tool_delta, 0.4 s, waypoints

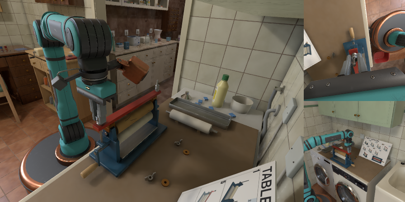R -139 288 390, 0 100 0, -82 0 58, 18. Base. Camera 510, 3 49 87, 100 -7 0

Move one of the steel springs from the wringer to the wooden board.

R500500477500500500482 B500500500
